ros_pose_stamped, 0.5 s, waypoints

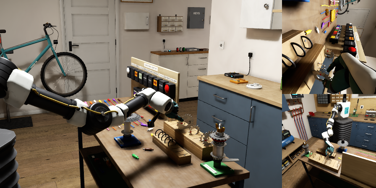R 610 -674 118, 48 -67 -58, 82 57 2, 11, tips 15 28 124, 15 65 126, 6 43 74, -10 40 66, -21 39 60. Base. Camera -719 -766 581, 95 20 -25, 20 -98 1
pose: {position: {x: 0.6100, y: -0.6736, z: 0.1178}, orientation: {x: 0.416, y: 0.784, z: -0.205, w: 0.412}}
gripper: {position: 0.0114}
thumb: {thumb_x: 0.0149, thumb_y: 0.0279, thumb_z: 0.1243}
index: {index_x: 0.0150, index_y: 0.0653, index_z: 0.1258}
middle: {middle_x: 0.0064, middle_y: 0.0432, middle_z: 0.0742}
ring: {ring_x: -0.0096, ring_y: 0.0405, ring_z: 0.0663}
little: {little_x: -0.0213, little_y: 0.0391, little_z: 0.0601}
base: {forward: 0.0000, left: 0.0000, turn_left: 0.000}

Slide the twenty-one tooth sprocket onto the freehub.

pose: {position: {x: 0.6148, y: -0.6795, z: 0.1122}, orientation: {x: 0.416, y: 0.784, z: -0.206, w: 0.413}}
gripper: {position: 0.0111}
thumb: {thumb_x: 0.0147, thumb_y: 0.0285, thumb_z: 0.1245}
index: {index_x: 0.0148, index_y: 0.0651, index_z: 0.1257}
middle: {middle_x: 0.0064, middle_y: 0.0434, middle_z: 0.0745}
ring: {ring_x: -0.0097, ring_y: 0.0408, ring_z: 0.0661}
little: {little_x: -0.0208, little_y: 0.0388, little_z: 0.0597}
base: {forward: -0.0001, left: 0.0002, turn_left: 0.000}
